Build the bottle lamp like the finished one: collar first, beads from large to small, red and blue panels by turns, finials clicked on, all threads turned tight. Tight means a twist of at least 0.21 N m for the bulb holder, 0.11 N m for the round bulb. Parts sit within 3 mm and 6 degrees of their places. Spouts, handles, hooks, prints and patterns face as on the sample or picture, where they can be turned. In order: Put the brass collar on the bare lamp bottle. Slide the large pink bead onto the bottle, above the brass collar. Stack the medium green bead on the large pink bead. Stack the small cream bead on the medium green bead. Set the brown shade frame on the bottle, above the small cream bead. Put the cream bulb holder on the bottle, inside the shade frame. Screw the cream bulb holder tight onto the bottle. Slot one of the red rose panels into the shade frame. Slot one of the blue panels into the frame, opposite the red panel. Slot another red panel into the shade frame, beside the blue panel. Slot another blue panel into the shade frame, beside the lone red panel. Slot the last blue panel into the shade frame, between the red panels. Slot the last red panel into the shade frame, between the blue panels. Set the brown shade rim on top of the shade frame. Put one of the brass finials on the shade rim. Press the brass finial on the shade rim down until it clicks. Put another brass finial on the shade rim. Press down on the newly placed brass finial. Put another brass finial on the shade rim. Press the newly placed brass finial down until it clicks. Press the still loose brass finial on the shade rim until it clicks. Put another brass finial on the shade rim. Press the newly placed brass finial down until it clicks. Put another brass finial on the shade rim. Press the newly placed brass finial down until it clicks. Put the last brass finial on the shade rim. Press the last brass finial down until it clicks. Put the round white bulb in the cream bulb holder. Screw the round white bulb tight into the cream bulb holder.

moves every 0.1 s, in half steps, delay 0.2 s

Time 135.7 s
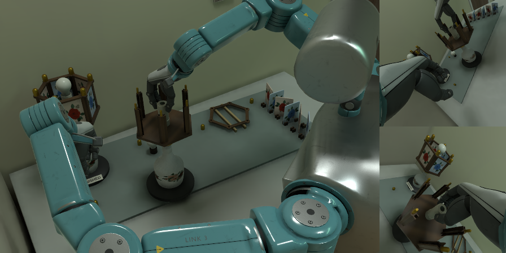C537 R476654480499600500443499582021t514530624i525566626m506565625e548600500 L436653424500600500498500400034t515478624i524429625m507429625e466629341

R496500499502608501500e437542415
R497500500500598500500
R500502500501580498500t505514496m500495498e464522417
R498500499503552500500e480502430
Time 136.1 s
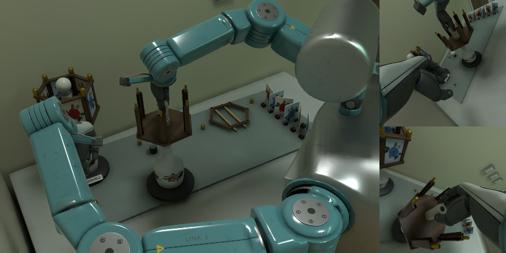C537 R475654480501600501526499596021t513530624i525566626m506565625e535607482 L436653424500600500498500400034t515478624i524429625m507429625e466629341

R497498500502524501500
Ri498490497
hold
hold
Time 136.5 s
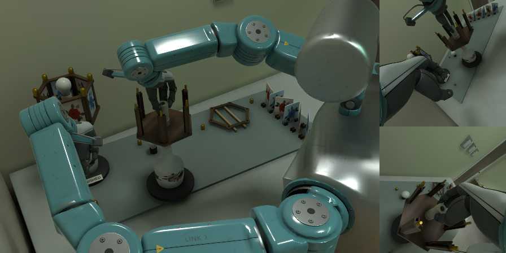C537 R475654479501600502549498587021t515530624i525566626m506565625e532607473 L436653424500600500498500400034t515478624i524429625m507429625e466629341

R499500502500498500500t502507498i499495499m500497499
R500500500500496500500t501500500i500500501m500499500
R500500500500494500500t500499500i500501500m500501500
R500500500500490500500t500499500i500502500m500502500
R500500500500472500500t500498500m500503500e513498539
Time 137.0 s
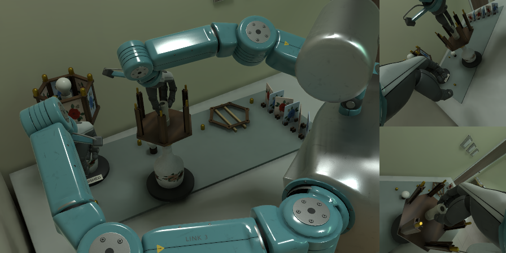C537 R475654480501600502547498588023t515528624i525567626m506565626e533607474 L436653424500600500498500400034t515478624i524429625m507429625e466629341

R500502500500448500500t500498500i500503500m500503500e519500565
R499500502499422502500t500495500i500504500m500506500
R502498501497402500500i499503499e550464582
R504498501498394499500m501502500
